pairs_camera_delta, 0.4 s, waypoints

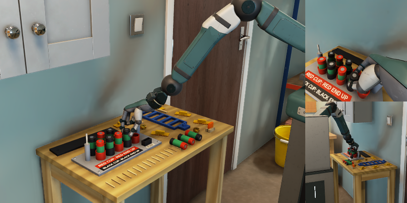R -93 110 1292, -31 95 -3, -77 -24 59, 12, tips 16 28 124, 15 64 125, 7 45 62. Base. Camera 628, 2 -93 -35

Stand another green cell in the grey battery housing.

position x=+0 y=+0 z=+0 rotation rx=+0.0 ry=+0.0 rz=+0.0 grip=+5 thumb thumb_x=+0 thumb_y=-3 thumb_z=+0 index index_x=+0 index_y=+3 index_z=+0 middle middle_x=+0 middle_y=+0 middle_z=+0 | base forward=+0 left=+0 turn_left=+0.0
